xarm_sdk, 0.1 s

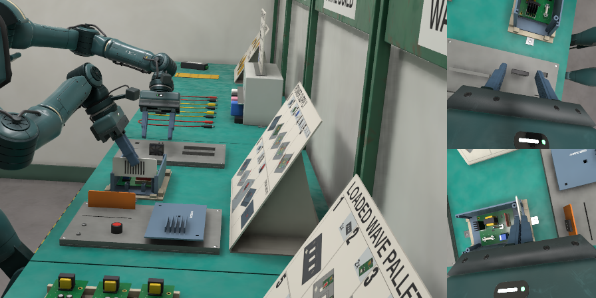R 470 -87 89, 53 0 -85, 0 -100 0, 2. L 487 217 72, 0 -57 -82, -100 0 0, 60. Base. Camera 674 -1444 508, 0 96 -27, 100 2 5
right.set_servo_cartesian([469.7, -87.1, 89.2, 180.0, -32.1, -0.2])
right.set_gripper_position(15)
left.set_servo_cartesian([487.4, 217.0, 71.7, 180.0, -34.8, -89.9])
left.set_gripper_position(464)
base.move(0.0, 0.0, 0.0)

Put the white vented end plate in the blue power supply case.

right.set_servo_cartesian([469.7, -87.1, 84.7, 179.9, -32.1, -0.2])
right.set_gripper_position(0)
